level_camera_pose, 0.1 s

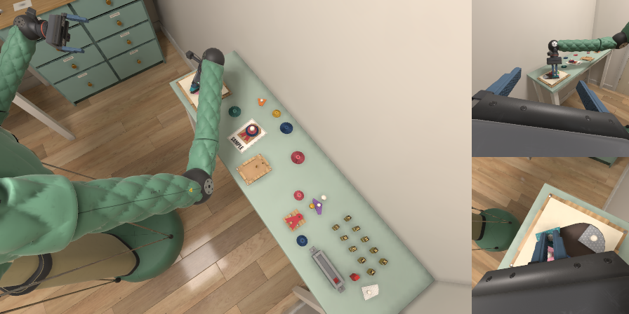R -199 886 733, -51 85 15, 28 -1 96, 12. L -603 669 790, 99 7 -12, -14 37 -92, 110. Base. Camera 936, -1 92 38, 100 1 0
R450722433449585515528499596012 L349667447599507488486537408110 B500500500

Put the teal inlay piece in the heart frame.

R451722433449585515528499596007
